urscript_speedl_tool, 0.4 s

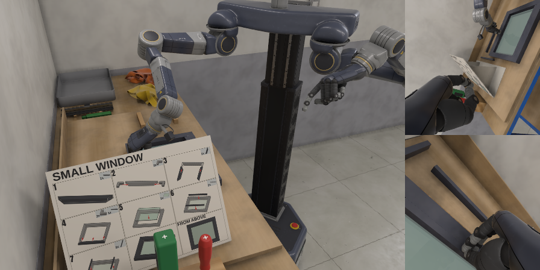R -227 688 967, -6 98 17, -94 0 -33, 0, tips 15 43 123, 24 48 125, 7 49 125, -10 40 60, -21 40 54. L 348 418 817, -15 90 -40, 99 14 -5, 0, tips 33 -78 95, 29 -110 121, 6 -40 64, -10 -38 58, -22 -37 54. Base. Camera 749, 0 51 86, 100 1 0

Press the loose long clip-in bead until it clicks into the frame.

speedl(in_tool([0.002, 0.001, 0.011, 0.00, 0.00, 0.00]), a=5) # right
rq_move(255) # right
set_thumb([0.000, 0.000, 0.000]) # right
set_index([0.000, 0.000, 0.000]) # right
set_middle([0.000, 0.000, 0.000]) # right
set_ring([0.000, 0.003, -0.007]) # right
set_little([-0.001, 0.003, -0.005]) # right
speedl(in_tool([0.001, 0.001, -0.001, 0.00, 0.00, 0.00]), a=5) # left
rq_move(255) # left
set_thumb([0.000, 0.000, 0.000]) # left
set_index([0.000, 0.000, 0.000]) # left
set_middle([0.000, 0.000, 0.000]) # left
set_ring([0.000, 0.000, 0.000]) # left
set_little([0.000, 0.000, 0.000]) # left
set_base([0.000, 0.000, 0.000])
